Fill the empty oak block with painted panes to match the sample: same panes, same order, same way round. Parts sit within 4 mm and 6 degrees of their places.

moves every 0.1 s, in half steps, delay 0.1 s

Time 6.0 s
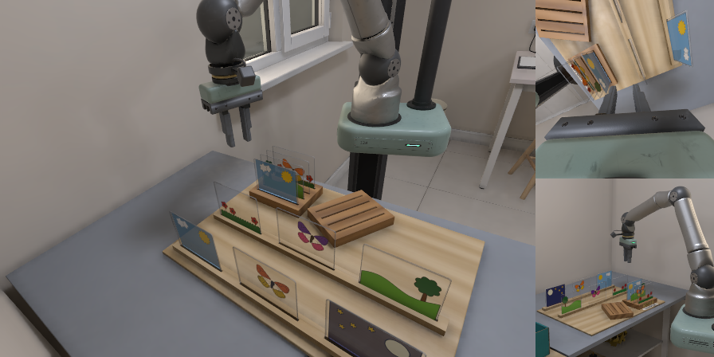C533 R480571394501600500421501439028e536477456

R478562460500478500500
R488548476
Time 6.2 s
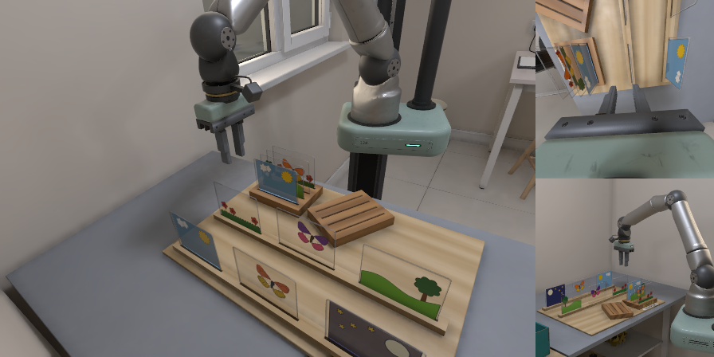C533 R476577389500600500436500423028e530482452

R496530492
R500512502
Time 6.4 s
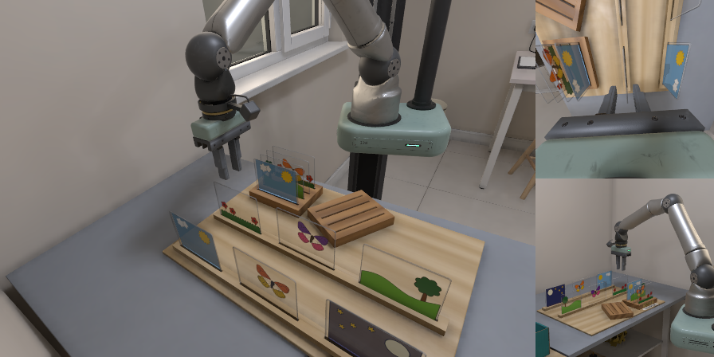C533 R475583386501600501439501421028e527485449

hold
R500500500
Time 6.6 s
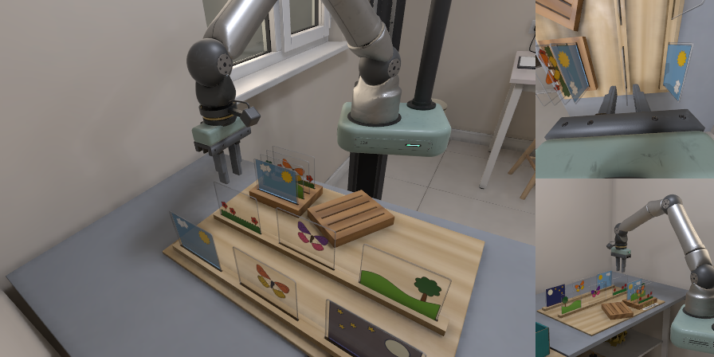C533 R475585386500600500438500421028e526486449

hold
R500502500
R500516500
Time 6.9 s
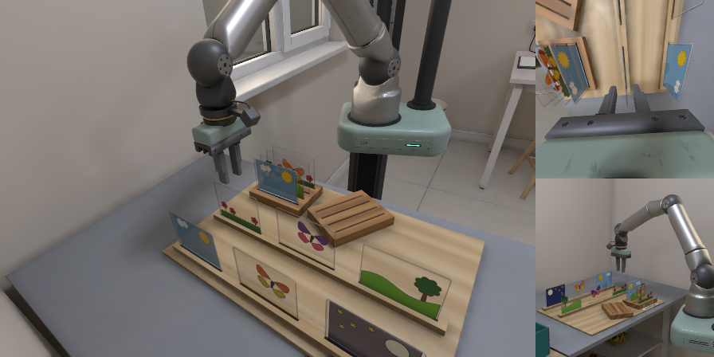C533 R475585386500600500438500421028e526486449

R500532498
R502544498
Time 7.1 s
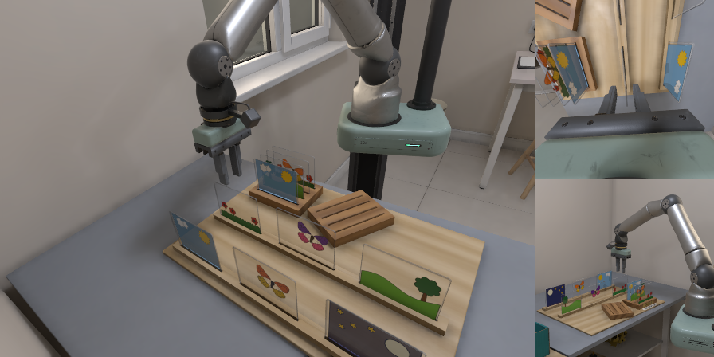C533 R475586386500600500438500421028e526486448

R502548498
R500542500
